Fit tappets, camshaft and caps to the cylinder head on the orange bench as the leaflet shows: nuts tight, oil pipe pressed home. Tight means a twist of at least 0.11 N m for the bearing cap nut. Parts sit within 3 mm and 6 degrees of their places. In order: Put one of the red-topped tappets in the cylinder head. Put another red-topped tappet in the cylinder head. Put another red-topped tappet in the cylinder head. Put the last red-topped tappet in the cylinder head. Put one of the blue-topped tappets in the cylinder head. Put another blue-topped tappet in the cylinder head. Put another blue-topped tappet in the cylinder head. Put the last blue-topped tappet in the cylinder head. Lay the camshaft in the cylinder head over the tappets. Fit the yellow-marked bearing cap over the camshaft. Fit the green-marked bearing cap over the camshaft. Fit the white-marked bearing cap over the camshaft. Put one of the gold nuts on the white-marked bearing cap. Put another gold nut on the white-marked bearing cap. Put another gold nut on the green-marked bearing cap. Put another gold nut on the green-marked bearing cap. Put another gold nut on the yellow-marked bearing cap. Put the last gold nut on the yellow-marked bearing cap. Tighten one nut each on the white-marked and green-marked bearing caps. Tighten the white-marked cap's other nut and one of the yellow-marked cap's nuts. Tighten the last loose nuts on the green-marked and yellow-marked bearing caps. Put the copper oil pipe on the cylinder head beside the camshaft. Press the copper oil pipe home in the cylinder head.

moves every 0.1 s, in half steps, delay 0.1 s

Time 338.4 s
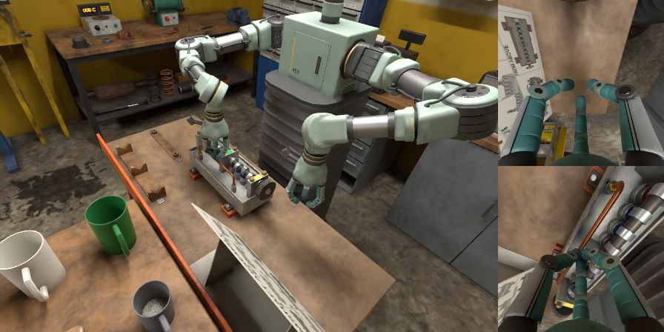C541 R477650440500600500578500562000t500493647i506504648m493504647e451585505 L545644385500600500533500594024t500520647i518490646m482490647e609560369

R502514504i494496496
R502518504
R500522503t500512493i484490489m515491490
R500526503t500510495i487491491m512492492
R500530503t500511495i486489491m513490492
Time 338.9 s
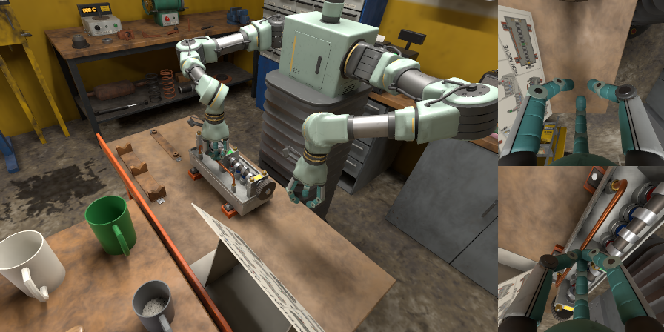C541 R477652439500600500578501562000t500495646i505506648m494506647e451587505 L545644385500600500533500594024t500520647i518490646m482490647e609560369

R501530506t500511495i485488490m514489491
R502532507t500511495i484487489m515488490
R502534507t500511494i483486488m516487489
R502536507t500512494i482486487m517487488
R502538507t500513493i481485486m518486487
R503542505t500513493i480484485m519485486
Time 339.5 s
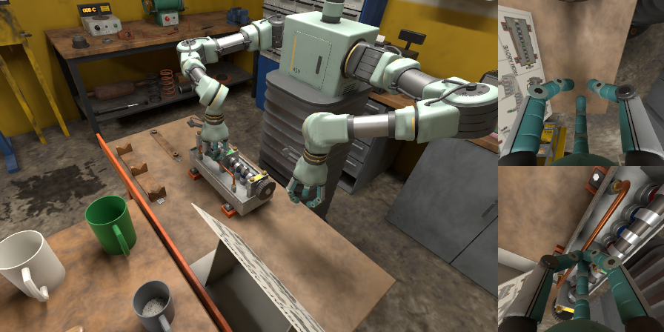C541 R476653439499600499578501562000t500497645i505507648m494508647e451587505 L545644385500600500533500594024t500520647i518490646m482490647e608560369

R505544507t500514492i479484484m520484485
Ri478483483m521484484
R504544508t500515491i478482482m522483483
Rt500516491i477482481m522483482
Ri476481480m523482481
Rt500517490i475481479m524482480
Rt500518489i474480478m525481479
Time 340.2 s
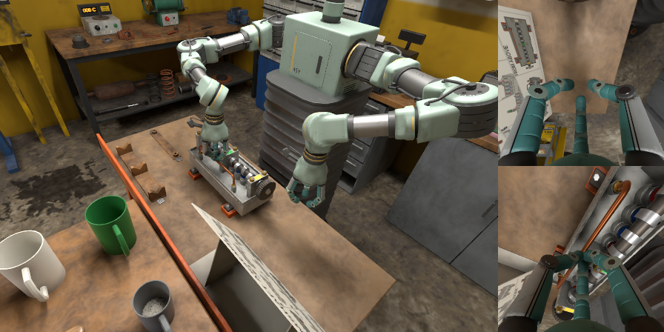C541 R476653439499600499578502562000t500497644i504507647m494508647e451587505 L545644385500600500533500594024t500520647i518490646m482490647e608560369

R505538507i474481478
R505508507t500507495i485487487m515487487
R505476507t500486501i506500497m494499497
R505452507t500472502i522509499m479508499
R498432509t500471502i523510500m478510500
R491428534t500481501m483509502
R477436564t500494500
